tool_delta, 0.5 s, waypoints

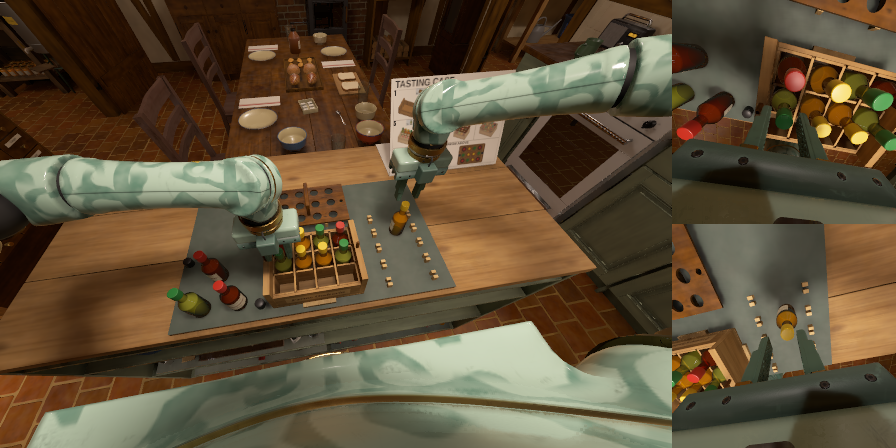R 173 403 374, 0 100 0, 99 0 16, 34. L -124 436 227, 0 100 0, 99 0 16, 34. Base. Camera 573, 0 82 57, 100 0 0

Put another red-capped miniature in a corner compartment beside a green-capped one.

L502487467500500500500 B500500500
